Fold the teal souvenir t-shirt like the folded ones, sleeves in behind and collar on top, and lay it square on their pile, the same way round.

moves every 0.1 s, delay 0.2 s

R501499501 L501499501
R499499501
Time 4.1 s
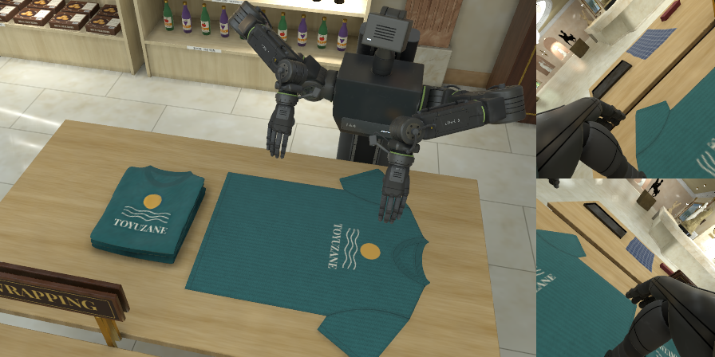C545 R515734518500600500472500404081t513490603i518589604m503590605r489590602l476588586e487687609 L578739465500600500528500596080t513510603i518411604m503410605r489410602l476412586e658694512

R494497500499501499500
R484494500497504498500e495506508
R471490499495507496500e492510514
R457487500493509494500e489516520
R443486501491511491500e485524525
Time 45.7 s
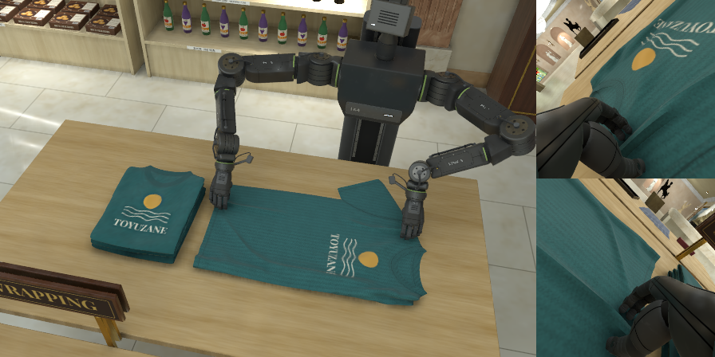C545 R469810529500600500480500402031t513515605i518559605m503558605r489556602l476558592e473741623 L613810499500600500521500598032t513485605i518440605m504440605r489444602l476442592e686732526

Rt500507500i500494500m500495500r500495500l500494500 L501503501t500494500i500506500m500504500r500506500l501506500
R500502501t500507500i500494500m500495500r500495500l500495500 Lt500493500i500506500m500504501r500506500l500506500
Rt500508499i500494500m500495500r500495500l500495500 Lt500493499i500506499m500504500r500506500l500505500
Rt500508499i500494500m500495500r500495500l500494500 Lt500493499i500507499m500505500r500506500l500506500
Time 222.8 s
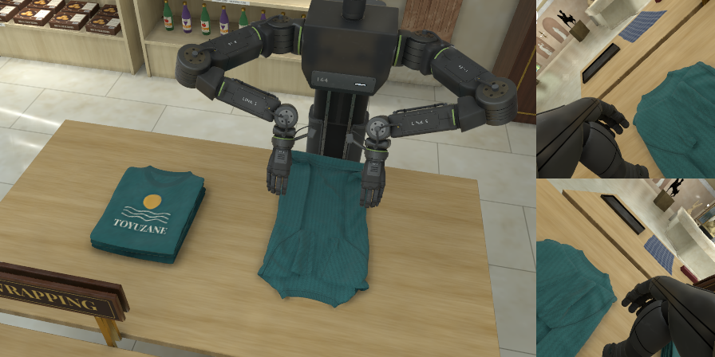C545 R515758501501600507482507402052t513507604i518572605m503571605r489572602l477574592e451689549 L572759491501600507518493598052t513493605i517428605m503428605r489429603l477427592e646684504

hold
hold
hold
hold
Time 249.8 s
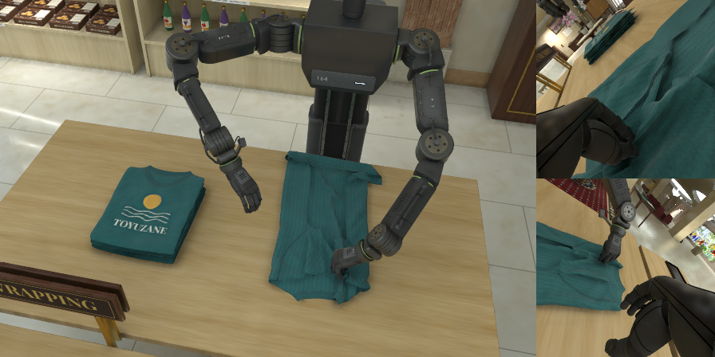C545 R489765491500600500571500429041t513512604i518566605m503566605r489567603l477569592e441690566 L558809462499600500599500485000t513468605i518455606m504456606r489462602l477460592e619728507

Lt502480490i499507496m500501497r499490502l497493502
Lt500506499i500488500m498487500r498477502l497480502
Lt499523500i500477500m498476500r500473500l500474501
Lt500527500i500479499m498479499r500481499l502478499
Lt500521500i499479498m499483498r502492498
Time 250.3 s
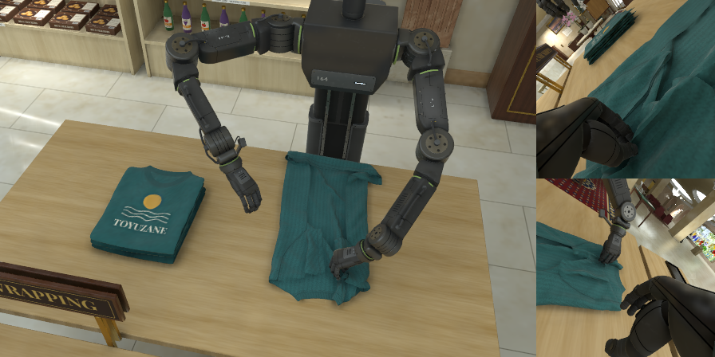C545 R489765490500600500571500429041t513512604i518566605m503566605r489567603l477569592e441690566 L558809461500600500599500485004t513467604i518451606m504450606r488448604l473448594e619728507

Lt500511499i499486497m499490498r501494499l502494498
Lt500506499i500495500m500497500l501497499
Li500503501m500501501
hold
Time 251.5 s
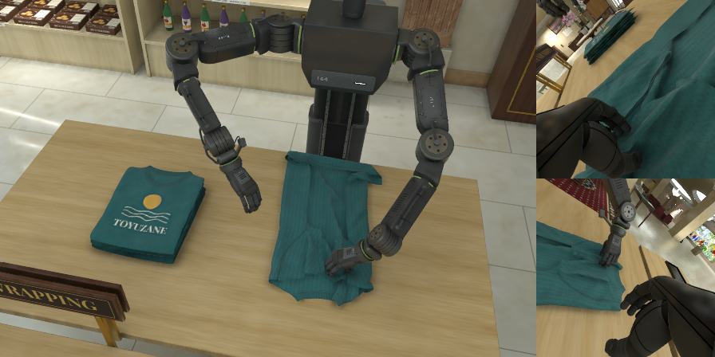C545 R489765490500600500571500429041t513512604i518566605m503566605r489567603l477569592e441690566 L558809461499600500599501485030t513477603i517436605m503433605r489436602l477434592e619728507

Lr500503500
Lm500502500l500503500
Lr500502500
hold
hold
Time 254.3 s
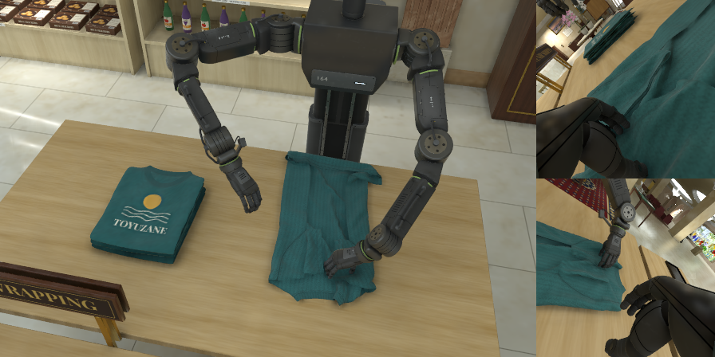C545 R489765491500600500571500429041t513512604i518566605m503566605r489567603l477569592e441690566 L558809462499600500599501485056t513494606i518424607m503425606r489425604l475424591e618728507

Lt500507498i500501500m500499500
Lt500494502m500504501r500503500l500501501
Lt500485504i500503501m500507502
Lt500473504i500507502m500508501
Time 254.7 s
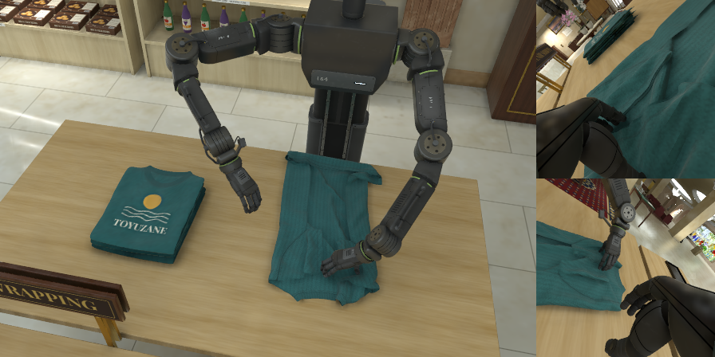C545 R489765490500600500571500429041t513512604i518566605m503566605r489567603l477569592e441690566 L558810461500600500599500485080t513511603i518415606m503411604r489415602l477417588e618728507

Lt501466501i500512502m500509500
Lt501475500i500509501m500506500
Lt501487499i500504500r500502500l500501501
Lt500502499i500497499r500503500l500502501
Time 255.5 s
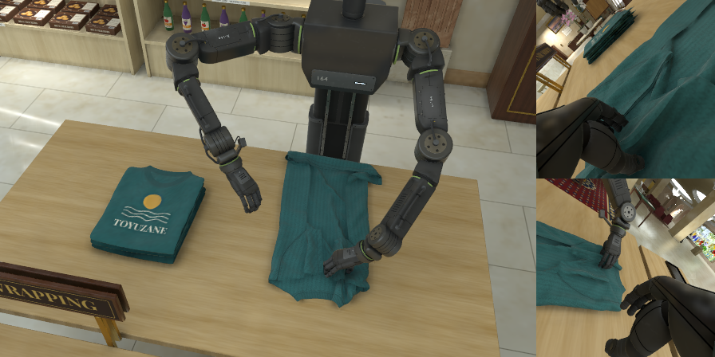C545 R489765491500600500571500429041t513512604i518566605m503566605r489567603l477569592e441690566 L558809461500600500599500485042t513482606i517429607m503426606r489422602l477421590e618728507

hold
Lt500502500
Lr500503500l500502500
Lm500501500l500502500
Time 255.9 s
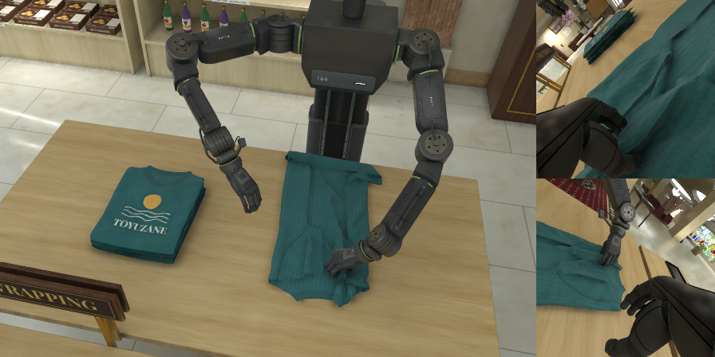C545 R489765490500600500571500429041t513512604i518566605m503566605r489567603l477569592e441690566 L558809462500600500599500485028t513478604i517437606m503438605r489441603l477439592e618728507

Lt500501501
hold
Lr500501500
Li500501500m500501500r500502500l500501500
Lt500499500l500502500
hold
Li500501500m500501500
hold
Lm500501500r500501500
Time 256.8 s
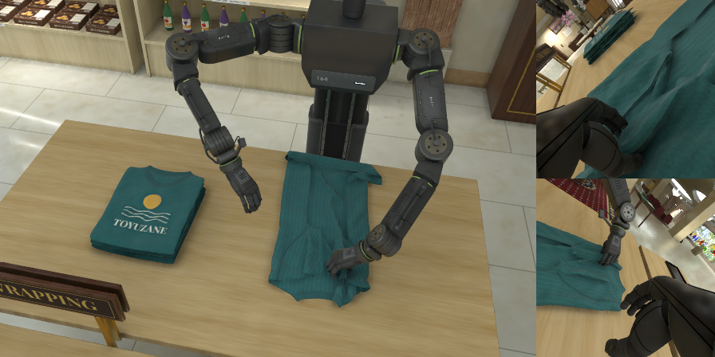C545 R489765490500600500571500429041t513512604i518566605m503566605r489567603l477569592e441690566 L558809462500600500599500485026t513479604i517439606m503441605r490445603l476444592e618728507

Lm500501500l501501500
Lt500499500i500501500
Lm500501500
Lr500501499
Lm500501500l500501500
Lt500499500r500501500
Li500501500r500501500
Lm500501500
hold
Lt500499500r500501500
Lt500498500l500501500
Li500501500m500501500
Lr500501500
hold
Lt500498500m500501500r500502500l500501500
Li500501500
Lm500501500
Lm500501500l500501500
Li500501500m500502500r500501500
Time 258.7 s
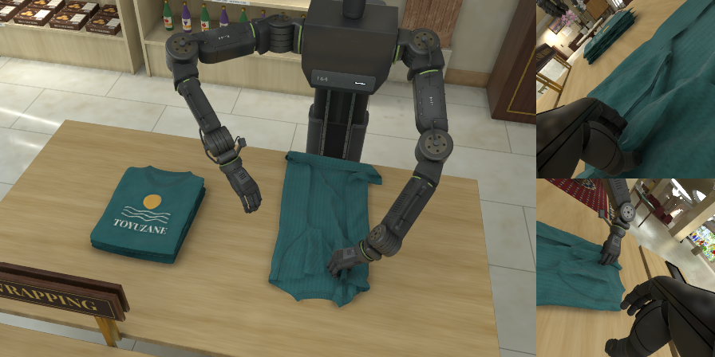C545 R489765490500600500571500429041t513512604i518566605m503566605r489567603l477569592e441690566 L558809462500600500599500485021t513477605i517442606m503444605r490449602l477447592e618728507

Lt500498500
hold
Li500501500r500501500l500501500
Lt500497499i500502499r500502500
Lm500501499l500501500
Ll500501500
Lm500501500
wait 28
Lt500505501i501496501m500496500r500495500l500495500
Lt500518501i501495501m500494500r500492500l500492500
Lt500525500
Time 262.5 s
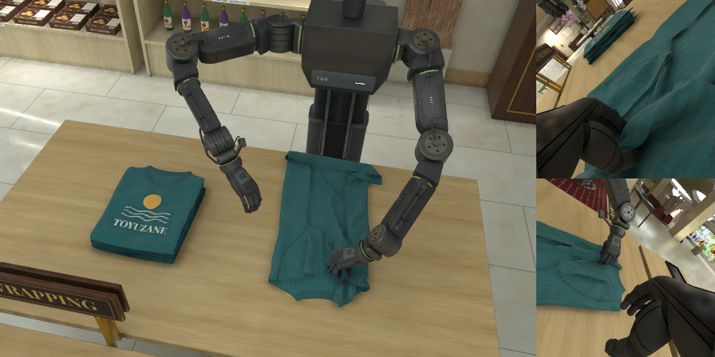C545 R489765490500600500571500429041t513512604i518566605m503566605r489567603l477569592e441690566 L558809462499600500599500485016t513474604i517445605m503446605r490451602l477450592e618728507

Li500498500
hold
hold
hold
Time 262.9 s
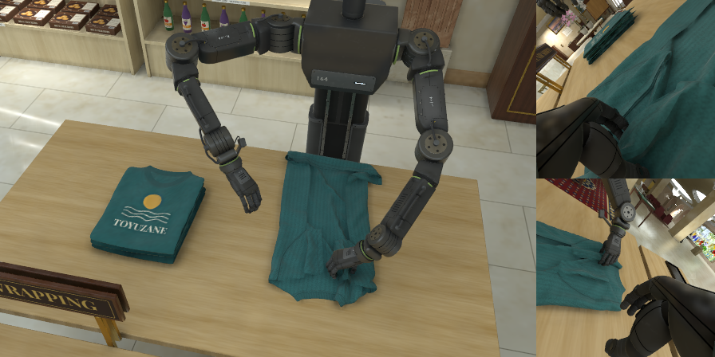C545 R489765490500600500571500429041t513512604i518566605m503566605r489567603l477569592e441690566 L558809462500600500599500485043t513497605i518440606m503441605r490443602l477442592e618728507

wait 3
L502498501
hold
L504496501
L505495500
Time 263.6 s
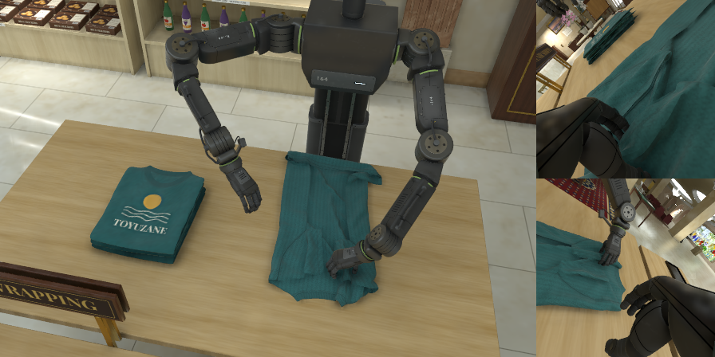C545 R489765490500600500571500429041t513512604i518566605m503566605r489567603l477569592e441690566 L558809462500600500599500485046t513499604i518440606m503440605r490443602l477442592e618728507

L507493500
L508492500
L508492500500500499500
L508492500
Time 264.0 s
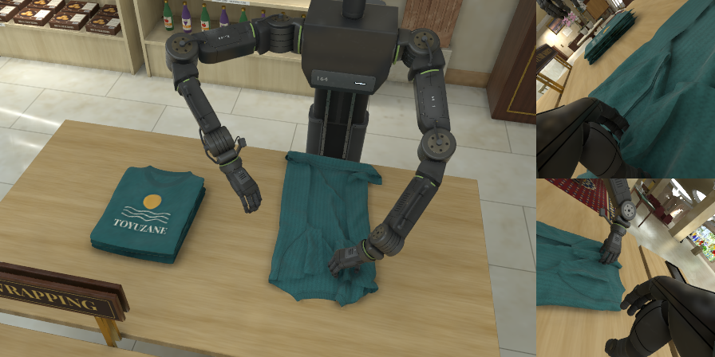C545 R489765490500600500571500429041t513512604i518566605m503566605r489567603l477569592e441690566 L559808461499600500599500485046t513499604i518440606m503440605r490443602l477442592e620727507

L508492500
L508491500
L507491500
L507491500
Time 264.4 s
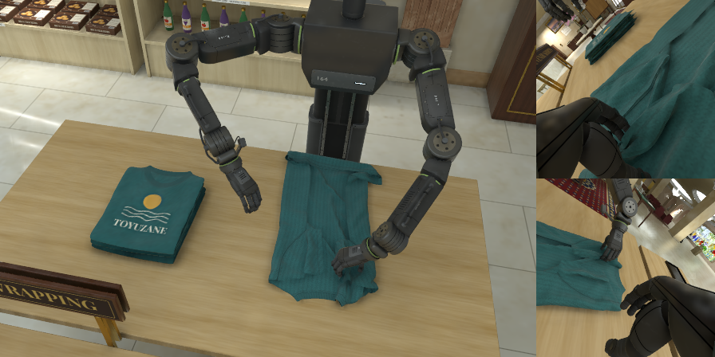C545 R489765490500600500571500429041t513512604i518566605m503566605r489567603l477569592e441690566 L562805461500600500599500485046t513500604i518440606m503440605r490443602l477442592e623725506

L508492499
L508492500
L507493500
L505495500
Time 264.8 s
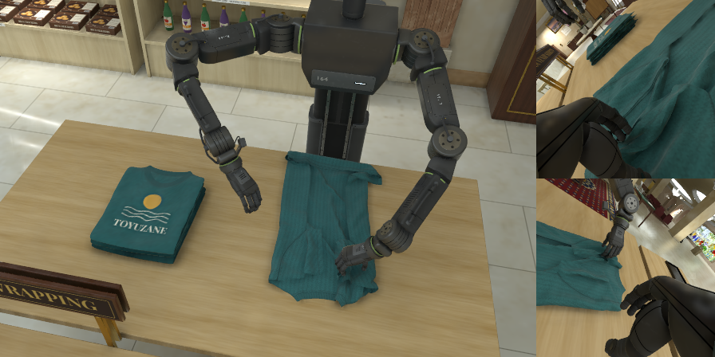C545 R489765490500600500571500429041t513512604i518566605m503566605r489567603l477569592e441690566 L564803460500600500599500485046t513500604i518440606m503440605r490443602l477442592e626724506

hold
hold
hold
hold
hold
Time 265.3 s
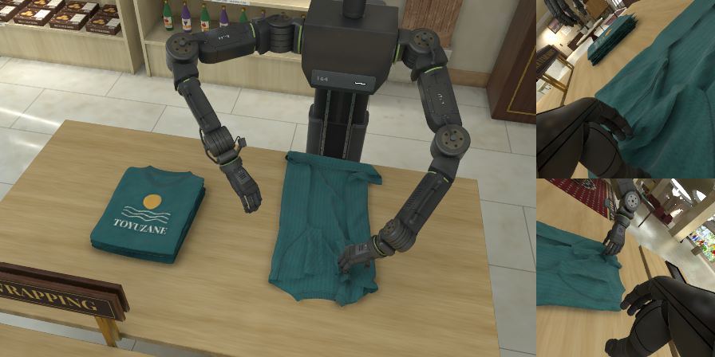C545 R489765490500600500571500429041t513512604i518566605m503566605r489567603l477569592e441690566 L565801460500600500599500485046t513500604i518440606m503440605r490443602l477442592e628723506

L500499502t500497500i500496500m500496500r500493500l500492500
L498499502t500491500
L496500503t500487500l500494500
L494500503t500496500i500504499m500503499r500501500l500501500
L494500503t500487499i500512498m500508498r500508500l500508500
L494500503t500495500i500499500m500499500r500499500l500499500
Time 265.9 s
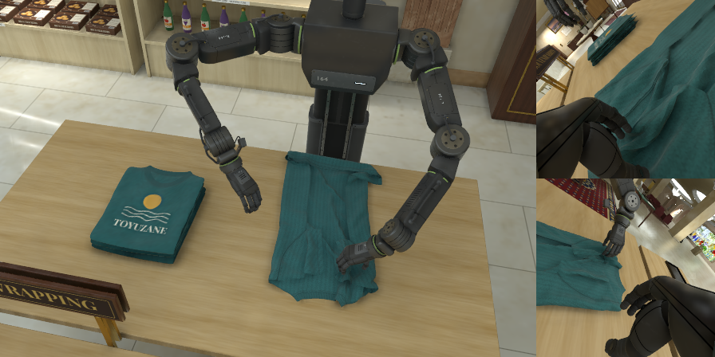C545 R489765490500600500571500429041t513512604i518566605m503566605r489567603l477569592e441690566 L565801460500600500599500485043t513492604i518437606m503437606r489436603l477434592e627723506

L495501503
L496502503500500501500
L497503503
L497504503
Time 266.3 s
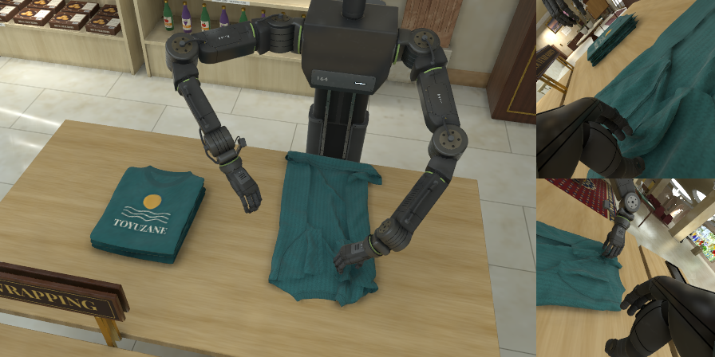C545 R489765490500600500571500429041t513512604i518566605m503566605r489567603l477569592e441690566 L562802461500600500599500485033t513484604i518439605m503438605r489438603l477436592e626723506

L498505502
L499506502
L500505502
L500504502
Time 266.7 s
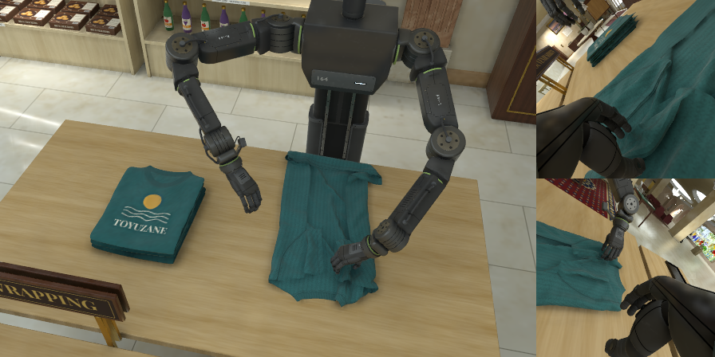C545 R489765490500600500571500429041t513512604i518566605m503566605r489567603l477569592e441690566 L561803461500600500599500485036t513485604i518436605m503436605r489436603l477434592e625725506

hold
hold
hold
hold
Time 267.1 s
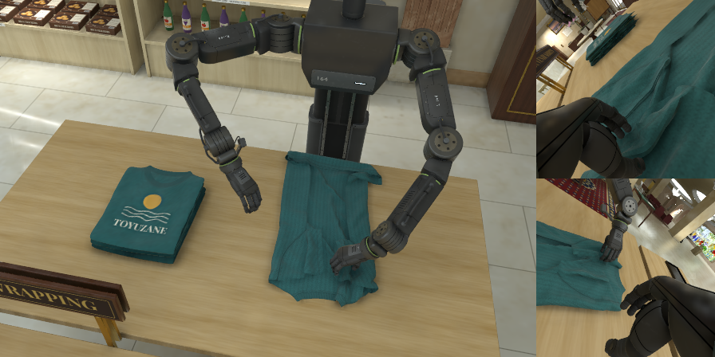C545 R489765490500600500571500429041t513512604i518566605m503566605r489567603l477569592e441690566 L561805461500600500599500485036t513485604i518436605m503436605r489436603l477434592e624726506

Li500501500m500501500r500501500
L501500501t500495500i500505500m500505500r500506500l500504500
L501501501500500499500
Li500505500m500505500r500506500l500504500
L501501502t500496500i500505500m500505500r500506500l500504500
Lt500496500i500505500m500505500r500506500l500505500
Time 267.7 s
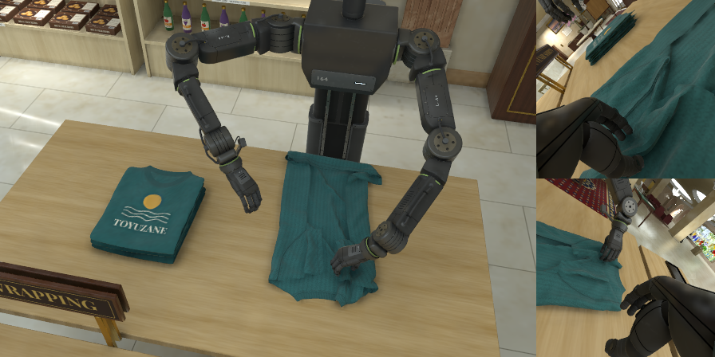C545 R489765490500600500571500429041t513512604i518566605m503566605r489567603l477569592e441690566 L561805461500600500599500485028t513481605i518441605m503441605r489441603l477437592e623726506

Lt500496500i500505500m500505500r500506500l500505500
L501500501t499496500i500505500m500505500r500506499l500505500
Lt499496500i500505500m500505500r500506499l500506500
Lt500495500i500506500m500505500r500506500l500506500
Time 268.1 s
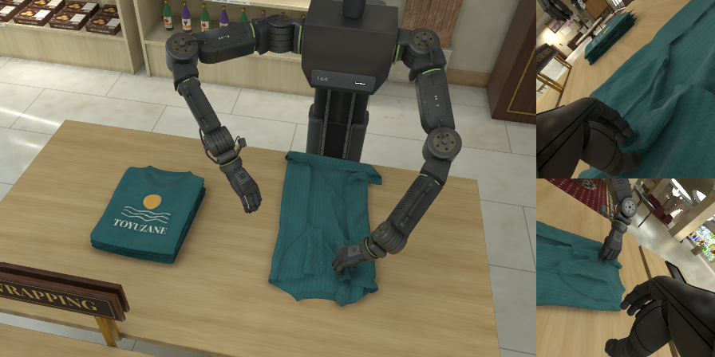C545 R489765490500600500571500429041t513512604i518566605m503566605r489567603l477569592e441690566 L561806461501600500599499485018t513477605i518446605m503446605r489448603l476443592e623726506

Lt500495500i500506500m500505500r500505500l501506500
Lt500495500i500506500m500505500r500505500l501506500
Lt500495500i500506500m500506500r500506500l500506500
Lt500495500i500506499m500506500r500505500l500506500
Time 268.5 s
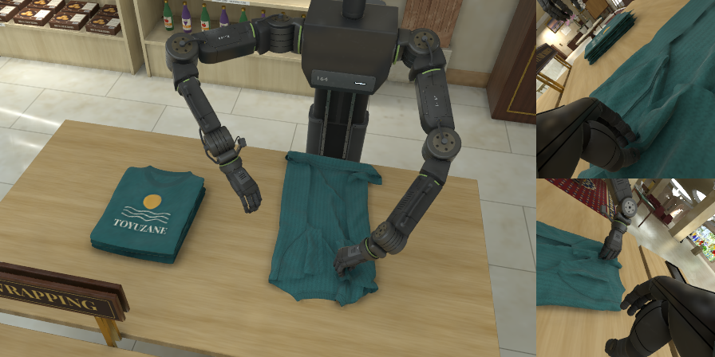C545 R489765490500600500571500429041t513512604i518566605m503566605r489567603l477569592e441690566 L561806461501600500599499485006t513472605i518453606m503452606r489454602l477450592e623726507

Lt500495500i500506499m500506500r500505500l500506500
Lt500494499i500506498m500506499l500506500
Lt500492499
Lt501490497i499505498
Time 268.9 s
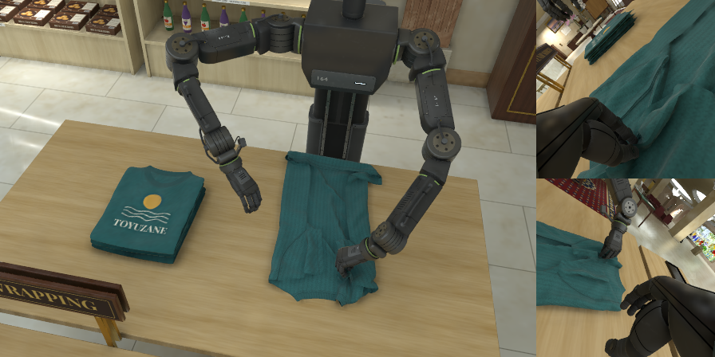C545 R489765490500600500571500429041t513512604i518566605m503566605r489567603l477569592e441690566 L561806461501600500599499485000t513469605i518457606m503458607r489460602l477457592e623726507

Lt502475490i498512495m501507496
Lt504464481i496519490m501511494
Lt506460477i497522488m502512493
Lt507461478
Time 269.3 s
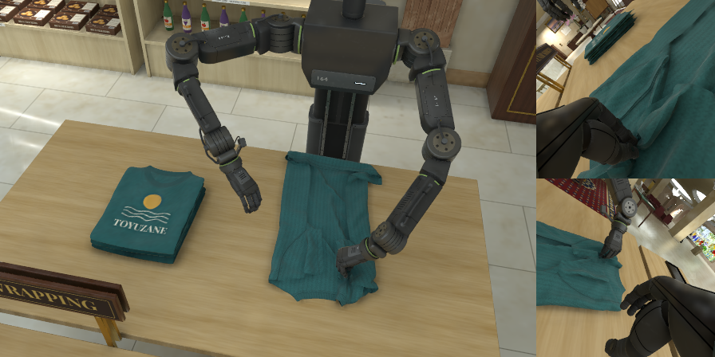C545 R489765490500600500571500429041t513512604i518566605m503566605r489567603l477569592e441690566 L561806461501600500599499485000t511469606i516458605m503459606r489462602l476460592e623726507

Li497522488
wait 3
L501497502
L501495502
L502492501
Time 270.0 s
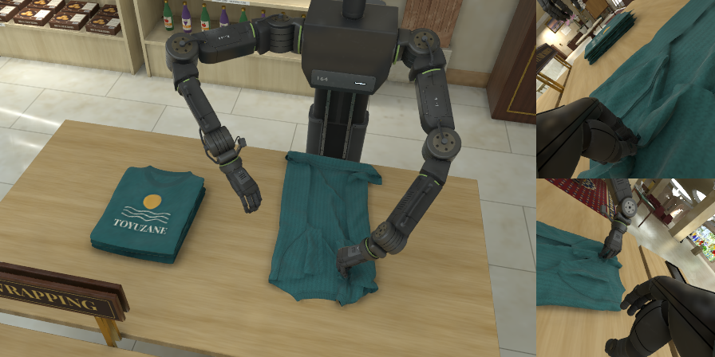C545 R489765490500600500571500429041t513512604i518566605m503566605r489567603l477569592e441690566 L561806461501600500599499485000t512465605i518458606m502460606r489462602l476460592e623726507

L503489501500500501500
L504487500
L505486500
L505486500
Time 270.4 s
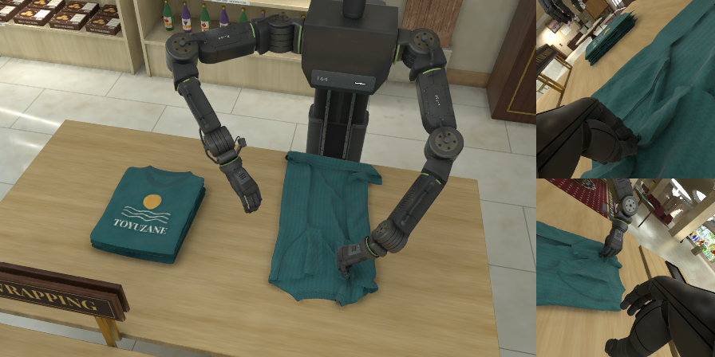C545 R489765490500600500571500429041t513512604i518566605m503566605r489567603l477569592e441690566 L561804461500600500599500485000t512465605i518458606m502460606r489462602l476460592e625725506

L506487500
L507487500
L507487500
L508487500
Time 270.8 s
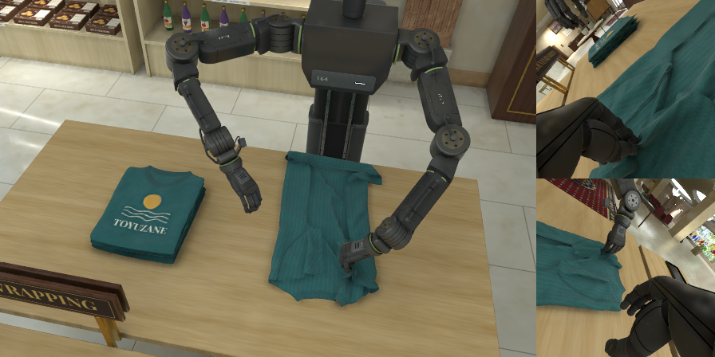C545 R489765490500600500571500429041t513512604i518566605m503566605r489567603l477569592e441690566 L563800461500600500599500485000t512465605i518458606m502460606r489462602l476460592e628723506

L508488500
L507491500
L506494500e502494498
hold
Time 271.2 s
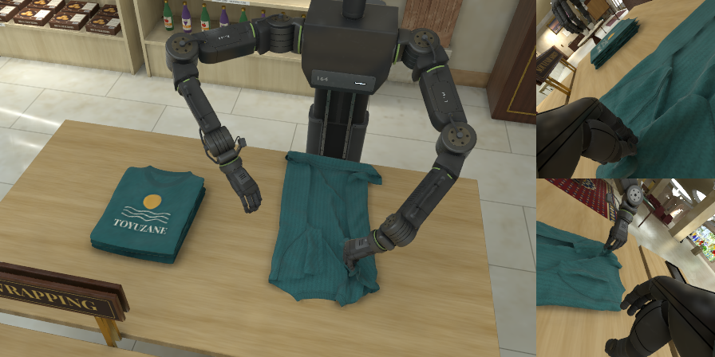C545 R489765490500600500571500429041t513512604i518566605m503566605r489567603l477569592e441690566 L565796460500600500599500485000t512465605i518458606m502460606r489462602l476460592e631720505

hold
L501498501
hold
hold
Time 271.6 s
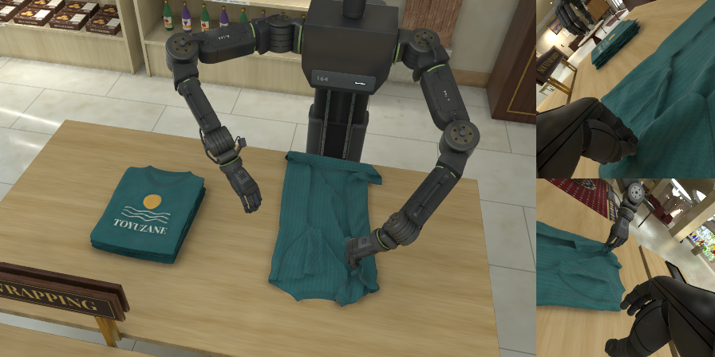C545 R489765490500600500571500429041t513512604i518566605m503566605r489567603l477569592e441690566 L566794460500600500599500485000t512465605i518458606m502460606r489462602l476460592e632719505

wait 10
Rt500496500i500504500m500504500r500503500l500504500 L501498501
R502499501t500491500i500510500m500510500r500509500l501506500 L502497501
R502499501500499500500t500489500i500511500m500511500r500510500l501508499 L505494500
R503500500 L507492500
R504500499500498500500l500504499 L510488499
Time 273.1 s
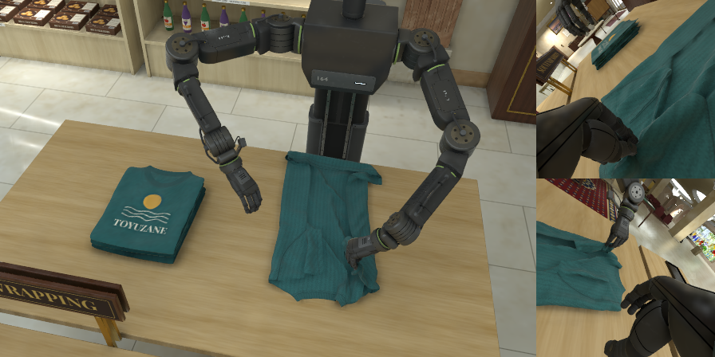C545 R489765490500600500571500429048t513509605i518570606m503570605r489570603l477573592e441690566 L566794460500600500599500485000t512465605i518458606m502460606r489462602l476460592e633718505

R506501499500498500500 L512486499
R508502499500497500500 L514483498
R510503498500497500500 L517481498
R511503497500496500500 L518481498
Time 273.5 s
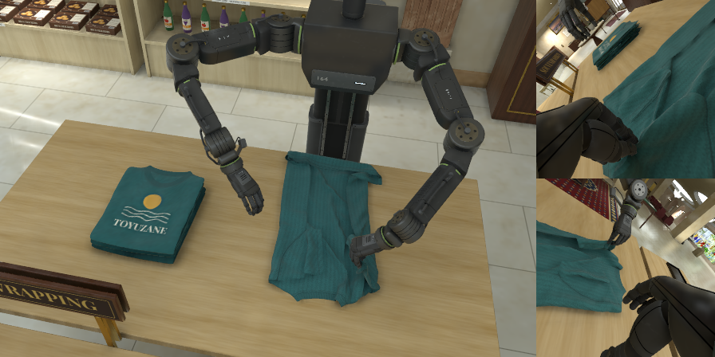C545 R490765490500600500572500431064t512501605i518577605m503577605r489577603l477578591e442691565 L569791459500600500599500485000t511465605i519458606m502460606r489462602l476460592e636716505

R512503496500496501500 L519482497
R513504496500496501500 L518484497
R515505495500496500500 L519486497
R516506495500495500500 L518489498500499500500
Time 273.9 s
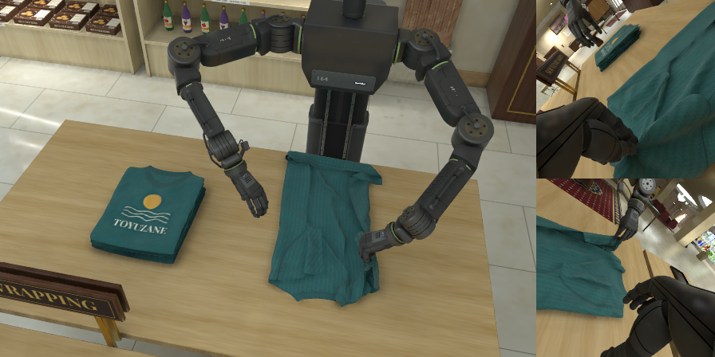C545 R493767489500600500575500434064t512501604i518577605m503577605r489578603l477578591e443692562 L575785458500600500599500485000t511465605i519458606m502460606r489462602l476460592e641713505

R517507494499495500500 L518491498500497500500
R519508493499495500500 L517492498500496500500
R521509492499494500500 L517492498500496500500
R523510491500494500500 L516493498500496500500e508493502
